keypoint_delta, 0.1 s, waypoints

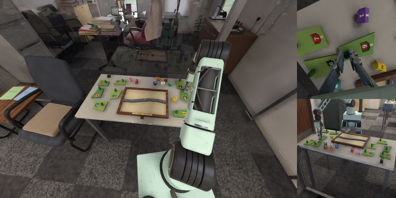R 327 637 637, 0 100 1, -19 1 -98, 18. Base. Camera 1412, 0 77 64, 100 0 0

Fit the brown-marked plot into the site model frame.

R501464501497500490499500506
